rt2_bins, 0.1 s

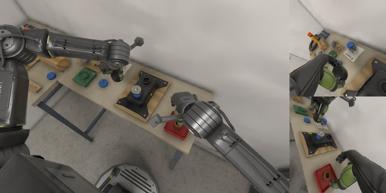R 440 -118 149, 1 0 -100, 82 57 1, 62, tips 15 8 124, 24 85 126, 7 85 125, -10 40 66, -21 39 59. L 492 199 138, 0 0 -100, -25 -97 0, 44, tips 15 -17 125, 25 -75 125, 6 -76 126, -10 -40 59, -21 -40 54. Base. Camera 200 -170 664, 41 32 -85, 50 -86 -8

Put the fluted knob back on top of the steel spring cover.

0 128 128 128 128 128 128 90 128 128 128 128 128 128 128 128 128 128 128 128 128 128 128 127 117 132 130 129 155 178 128 130 129 128 127 128 128 127 128 128 128 128 128 128 128 128 128 128
